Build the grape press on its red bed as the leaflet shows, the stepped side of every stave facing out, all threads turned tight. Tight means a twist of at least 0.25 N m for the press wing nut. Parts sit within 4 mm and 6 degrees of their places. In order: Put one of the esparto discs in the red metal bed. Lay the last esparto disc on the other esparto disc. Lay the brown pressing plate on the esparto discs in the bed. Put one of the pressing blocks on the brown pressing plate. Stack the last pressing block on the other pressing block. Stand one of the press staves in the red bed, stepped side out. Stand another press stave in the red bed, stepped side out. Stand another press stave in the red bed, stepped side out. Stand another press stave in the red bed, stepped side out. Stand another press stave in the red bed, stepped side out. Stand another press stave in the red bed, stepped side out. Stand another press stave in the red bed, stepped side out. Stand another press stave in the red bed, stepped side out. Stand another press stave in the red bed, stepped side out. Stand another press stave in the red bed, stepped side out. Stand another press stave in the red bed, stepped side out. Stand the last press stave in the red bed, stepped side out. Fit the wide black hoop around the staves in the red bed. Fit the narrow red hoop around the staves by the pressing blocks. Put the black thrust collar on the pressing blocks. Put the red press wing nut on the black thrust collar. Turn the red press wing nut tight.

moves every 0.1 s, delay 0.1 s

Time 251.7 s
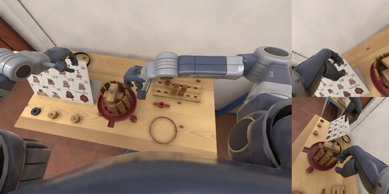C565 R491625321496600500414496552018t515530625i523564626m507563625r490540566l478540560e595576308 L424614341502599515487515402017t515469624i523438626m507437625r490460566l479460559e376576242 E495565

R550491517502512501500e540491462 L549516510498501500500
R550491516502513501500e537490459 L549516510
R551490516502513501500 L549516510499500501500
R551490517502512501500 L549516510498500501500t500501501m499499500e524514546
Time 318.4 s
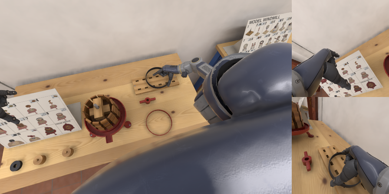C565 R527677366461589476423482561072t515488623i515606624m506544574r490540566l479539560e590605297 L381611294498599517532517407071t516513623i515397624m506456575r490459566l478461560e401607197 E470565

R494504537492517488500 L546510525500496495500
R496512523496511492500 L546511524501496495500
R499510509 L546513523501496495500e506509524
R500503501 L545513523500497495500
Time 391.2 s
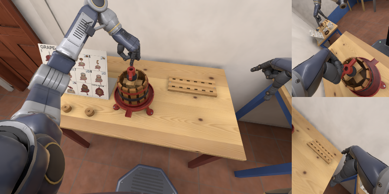C555 R603585324499598517497483598072t516488623i516605624m506544574r490540566l479539559e620594237 L485594362499600499406500533000t523454581i517452625m506457576r490460568l477462563e423578319 E510555

L503501491499492491500
L505502486498488487500
L506504483497486484500
L505510485497487485500
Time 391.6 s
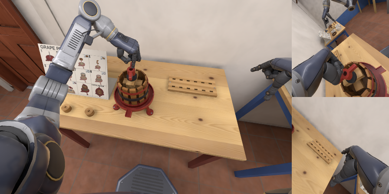C555 R603585324499598517497483598072t516488623i516605624m506544574r490540566l479539559e619594237 L488595357515599498403515520000t521456580i517452625m506457575r490460566l478462560e420586315 E510555

L504516489498491489500
L502519494499495494500
L499519497e498513489
L493512495e495506492
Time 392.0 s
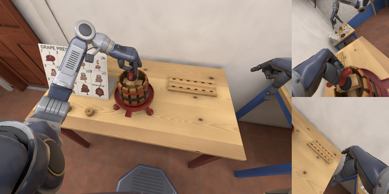C555 R603585324499598517497483598072t516488623i516605624m506544574r490540566l479539559e620594237 L490602354529596498405529508000t521456580i517452625m506457575r490460566l478462560e418600305 E510555

L487503492
L484499493
L482499496i500501500
L478500501
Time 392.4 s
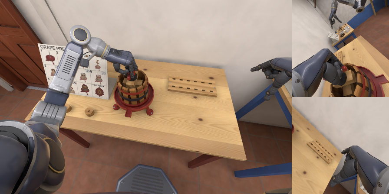C555 R603584324499598517497483598072t516488623i516605624m506544574r490540566l479539559e620594237 L484603352529596498405529508000t521456580i517450625m506457575r490460566l478462560e415602301 E510555

L474501507
L475500515i500503499
L480500521
L489500526500500500500
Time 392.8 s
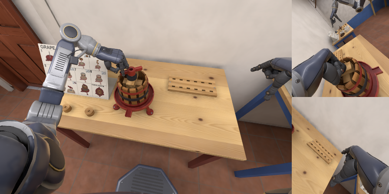C555 R603584324499598517497483598072t516488623i516605624m506544574r490540566l479539559e620594237 L474604357529596498405529508000t521456580i517452624m506457575r490460566l478462560e413600301 E510555

L498500528i500501500
L507499526e508482519
L515499523
L522500517
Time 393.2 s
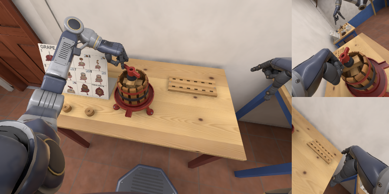C555 R603584324499598517497483598072t516488623i516605624m506544574r490540566l479539559e620594237 L475604368529596497405529508000t521456580i518454624m506457575r490460566l478462560e415593308 E510555

L527500510
L528500501
L527500492i500498501
L524500483
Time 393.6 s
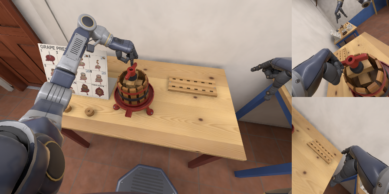C555 R603584324499598517497483598072t516488623i516605624m506544574r490540566l479539559e620594237 L486604372529596497405529508000t521456580i518455624m506457575r490460566l478462560e421591313 E510555

L519500477i499497501e499511492
L510500472i499497501e494512489
L502499470i499497501
L493500471
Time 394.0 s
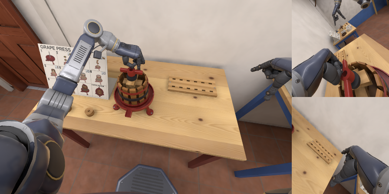C555 R603584324499598517497483598072t516488623i516605624m506544574r490540566l479539559e620594237 L493604362529596498405529508000t521456580i517452625m506457575r490460566l478462560e421596309 E510555

L485500474
L478500480
L473500487
L471500496i500502499
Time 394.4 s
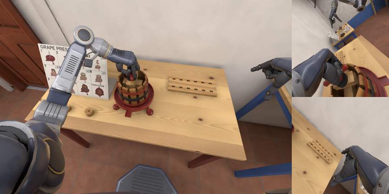C555 R603584324499598517497483598072t516488623i516605624m506544574r490540566l479539559e620594237 L486604352529596498405529508000t521456580i517449625m506457575r490460566l478462560e416602302 E510555

L471500505e489495497
L474500514e492489504
L479500520e497487509
L488500525i500503499e502485514
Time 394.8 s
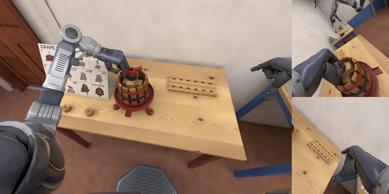C555 R603584324499598517497483598072t516488623i516605624m506544574r490540566l479539559e620594238 L475605356529596497405529508000t521456580i517450625m506457575r490460566l478462560e412601300 E510555

L496500528e506483518
L505500527i500503499
L513500524i500503499
L521500518
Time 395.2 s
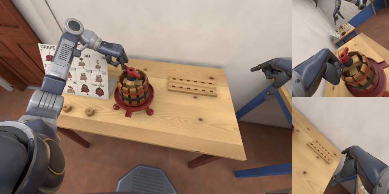C555 R603584324499598517497483598072t516488623i516605624m506544574r490540566l479539559e620594237 L475605368529596497405529508000t521456580i517454624m506457575r490460566l478462560e415594307 E510555

L526499511i500501500
L528499503
L528500494
L525500485i499496501
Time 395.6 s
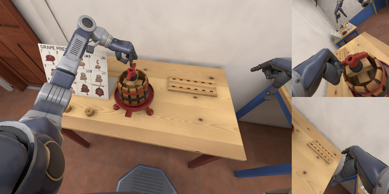C555 R603584324499598517497483598072t516488623i516605624m506544574r490540566l479539559e620594237 L486605372529596497405529508000t521456580i518456623m506457575r490460566l478462560e421591312 E510555

L520500478e499510493
L512499473
L504499470
L495500470i499497501
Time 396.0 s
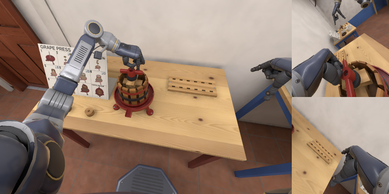C555 R603585324499598517497483598072t516488623i516605624m506544574r490540566l479539559e620594237 L493605362529596498405529508000t521456580i518455624m506457575r490460566l478462560e421596309 E510555

L487500473i499496501
L479500479i499496501
L473500486i499496501
L471500495i499495501e487501490
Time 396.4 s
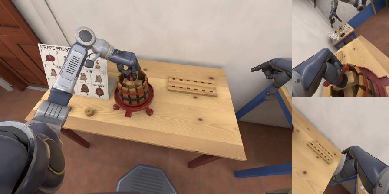C555 R603585324499598517497483598072t516488623i516605624m506544574r490540566l479539559e619594237 L487606352529596498405529508000t521456580i517453624m506457575r490460566l478462560e417602302 E510555

L471500503e488495496
L473500511
L478500519
L486500524
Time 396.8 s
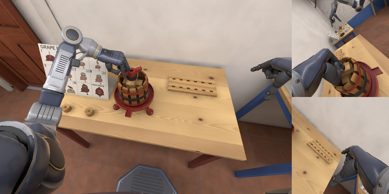C555 R603584324499598517497483598072t516488623i516605624m506544574r490540566l479539559e620594237 L475606356529596498405529508000t521456580i517451625m506457575r490460566l478462560e412601299 E510555

L494500527
L503500528
L510500525i499496501
L508500514
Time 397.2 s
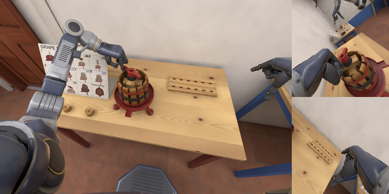C555 R603584324499598517497483598072t516488623i516605624m506544574r490540566l479539559e620594237 L474606368529596497405529508000t521456580i517452624m506457575r490460566l478462560e415595306 E510555

L503499503i499495501
hold
hold
L511500504i500497501
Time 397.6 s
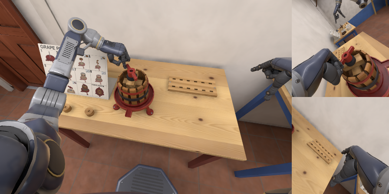C555 R603584324499598517497483598072t516488623i516605624m506544574r490540566l479539559e620594237 L476606370529596497405529508000t521456580i517452625m506457575r490460566l478462560e417593309 E510555

L522500509i500499500
L529500505e512495510
L529500497
L526500487i499497501
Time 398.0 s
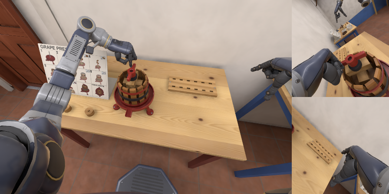C555 R603584324499598517497483598072t516488623i516605624m506544574r490540566l479539559e620594237 L485606372529596497405529508000t521456580i518455624m506457575r490460566l478462560e420591312 E510555

L521500479
L513500474
L506500471i499496501
L498500470
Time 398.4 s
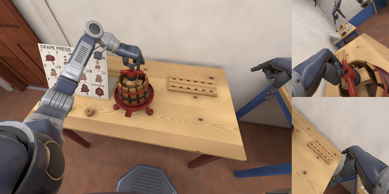C555 R603584324499598517497483598072t516488623i516605624m506544574r490540566l479539559e620594237 L493606363529596498405529508000t521456580i517453624m506457575r490460566l478462560e421596310 E510555

L489500472i499496501e488512483
L480500478i499496501e486508483
L474500484i499495501e487506485
L471500492
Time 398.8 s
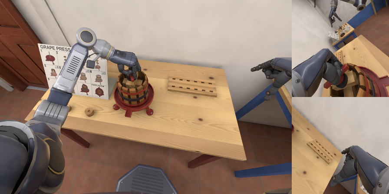C555 R603584324499598517497483598072t516488623i516605624m506544574r490540566l479539559e619594237 L487606353529596498405529508000t521456580i517452625m506457575r490460566l478462560e416602302 E510555

L471500501
L473500510
L477500518
L484500524
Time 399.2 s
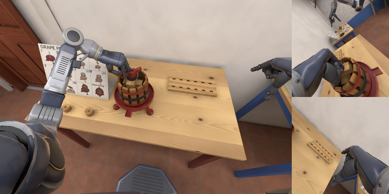C555 R603584324499598517497483598072t516488623i516605624m506544574r490540566l479539559e620594237 L476607355529596498405529508000t521456580i517451625m506457575r490460566l478462560e412602299 E510555

L492500527
L501500527
L510500525
L518499521
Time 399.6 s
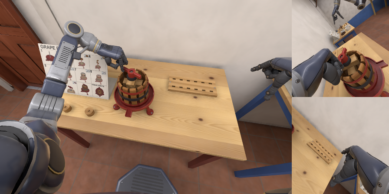C555 R603584324499598517497483598072t516488623i516605624m506544574r490540566l479539559e620594237 L474607367529596497405529508000t521456580i517452624m506457575r490460566l478462560e415596306 E510555

L524499515e513489515
L527500506e511494510
L526500499i499494502
L517500497
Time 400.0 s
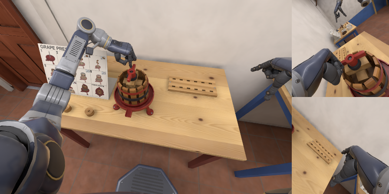C555 R603584324499598517497483598072t516488623i516605624m506544574r490540566l479539559e620594237 L484607372529596497405529508000t521456580i517453624m506457575r490460566l478462560e420592312 E510555

Li499495501
hold
Li500498500
L500499498i499496501
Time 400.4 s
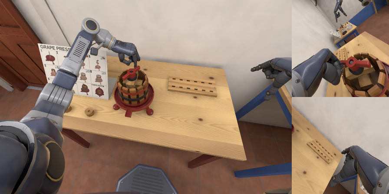C555 R603584324499598517497483598072t516488623i516605624m506544574r490540566l479539559e620594237 L487607372529596497405529508000t521456580i517449625m506457575r490460566l478462560e422592312 E510555

L505499495i500501500
L509500492
L511500490
L510499489i500501500
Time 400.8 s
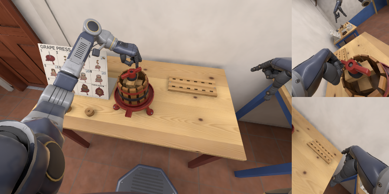C555 R603584324499598517497483598072t516488623i516605624m506544574r490540566l479539559e620594237 L490607370529596497405529508000t521456580i517450625m506457575r490460566l478462560e422593312 E510555

L507499487i500501500
L505500486i500501500
L504500486
L502499486i500501500
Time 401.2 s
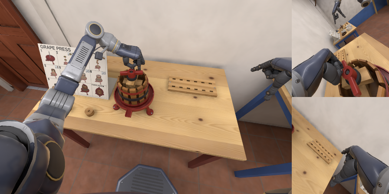C555 R603584324499598517497483598072t516488623i516605624m506544574r490540566l479539559e620594237 L493607365529596498405529508000t521456580i517451625m506457575r490460566l478462560e422596310 E510555

L501499490i500501500
hold
hold
L499491501i500501500
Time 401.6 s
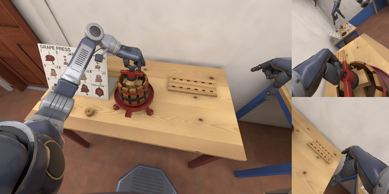C555 R603584324499598517497483598072t516488623i516605624m506544574r490540566l479539559e620594237 L494607362529596498405529507000t521456580i517452625m506457575r490460566l478462560e421598308 E510555

L496481507500500500500
L489472505500495500500e492484506
L481469499500489501500
L469476493500481502500
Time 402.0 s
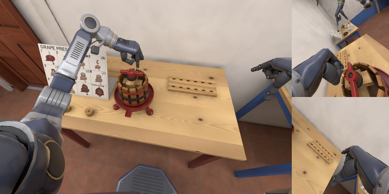C555 R603584324499598518497482598072t516488623i516605624m506544574r490540566l479539559e619594237 L491598365529596499404529502000t521456580i517453624m506457575r490460566l478462560e420594311 E510555

L460485490499475502500i500499500
L456490489499473502500
L456491489500472502500
L457491490499472503500e477505472
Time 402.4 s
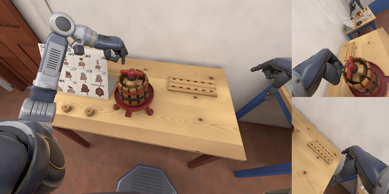C555 R603584324499598517497483598072t516488623i516605624m506544574r490540566l479539559e620594237 L473592362524597508409525466000t521456580i517452624m506457575r490460566l478462560e409597301 E510555

L458491490498473503500e479501475
L457491490498473502500e483501477
L457491490498473502500e485500479
L458491490498473502500
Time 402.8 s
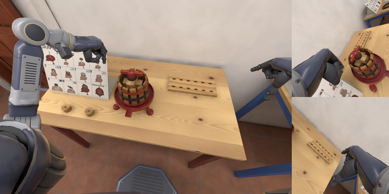C555 R603584324499598517497483598072t516488623i516605624m506544574r490540566l479539559e620594237 L454588358516598515431522431000t521456580i517452624m506457575r490460566l478462560e400599289 E510555

L460490491498475502500
L467492492498479502500
L476495494498484501500
L488497497499492501500
